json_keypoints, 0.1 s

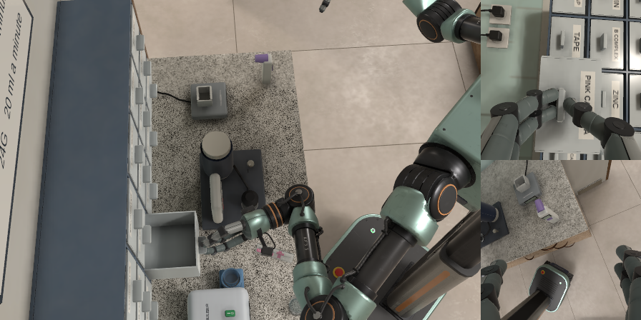R 652 -252 1207, 16 40 -90, 43 -85 -30, 126, tips 0 -75 146, 12 74 147, -12 74 147. L 373 569 1298, 41 91 1, -1 0 100, 5, tips 0 11 145, 12 -11 146, -12 -11 146. Camera 70 791 2542, 28 -31 -91, -75 -66 -1
{"right": {"points": [632.7, -300.5, 1314.9, 619.9, -190.0, 1229.0, 683.2, -314.0, 1184.5], "thumb": [0.0, -74.9, 145.6], "index": [11.5, 73.6, 146.7], "middle": [-11.5, 73.6, 146.7]}, "left": {"points": [324.1, 459.5, 1297.4, 373.3, 568.9, 1310.6, 373.5, 569.0, 1285.8], "thumb": [0.0, 11.0, 144.9], "index": [11.5, -10.8, 146.2], "middle": [-11.5, -11.1, 145.8]}}

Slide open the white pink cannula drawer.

{"right": {"points": [632.7, -300.7, 1314.9, 620.0, -190.2, 1229.0, 683.3, -314.1, 1184.5]}, "left": {"points": [315.8, 452.3, 1297.7, 364.4, 562.0, 1308.5, 364.6, 562.0, 1288.5], "thumb": [0.0, -2.7, 138.2], "index": [11.5, -1.0, 142.2], "middle": [-11.5, -1.8, 142.1]}}
